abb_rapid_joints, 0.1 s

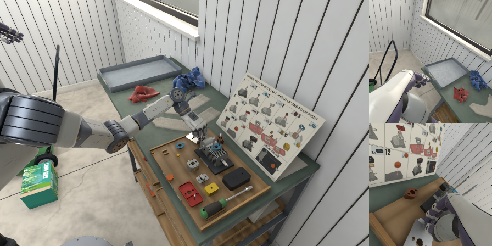R joints 40 -1 37 66 -71 -91 80, 525 -526 42, -8 -16 -98, -44 -88 18, 0, tips 15 41 124, 23 53 125, 7 52 125, -9 40 58, -21 40 53. L joints 47 71 -15 121 80 -73 85, 518 273 437, 25 -72 -64, -91 -41 11, 96, tips 15 12 123, 21 -106 124, 4 -106 125, -13 -107 122, -28 -104 102. Torso joints 788. Camera -219 -630 739, 75 18 -63, 23 -97 0
T_ROB_R: MoveAbsJ [39.9,-1.3,36.9,65.7,-70.8,-90.8,79.8], vmax, fine, tool0;
T_ROB_R: g_MoveTo 0.0;
T_ROB_R: Set_thumb [15.3,40.9,123.9];
T_ROB_R: Set_index [22.8,52.9,125.0];
T_ROB_R: Set_middle [7.2,51.9,125.1];
T_ROB_R: Set_ring [-9.3,39.7,58.3];
T_ROB_R: Set_little [-21.0,39.5,53.1];
T_ROB_L: MoveAbsJ [47.4,71.0,-15.1,121.4,79.8,-72.9,85.2], vmax, fine, tool0;
T_ROB_L: g_MoveTo 96.0;
T_ROB_L: Set_thumb [15.0,12.0,123.1];
T_ROB_L: Set_index [21.1,-105.6,124.2];
T_ROB_L: Set_middle [4.0,-106.2,125.3];
T_ROB_L: Set_ring [-12.6,-106.9,121.5];
T_ROB_L: Set_little [-28.1,-104.4,102.2];
Set_torso [788.4];

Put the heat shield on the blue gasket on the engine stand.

T_ROB_R: MoveAbsJ [40.4,-1.5,36.5,67.8,-71.2,-92.1,77.9], vmax, fine, tool0;
T_ROB_R: g_MoveTo 0.5;
T_ROB_R: Set_thumb [17.1,56.2,117.8];
T_ROB_R: Set_index [21.4,46.0,122.2];
T_ROB_R: Set_middle [5.3,43.3,121.2];
T_ROB_R: Set_ring [-10.4,40.8,56.5];
T_ROB_R: Set_little [-21.0,40.5,51.3];
T_ROB_L: MoveAbsJ [47.3,71.1,-15.1,121.4,79.9,-72.9,85.2], vmax, fine, tool0;
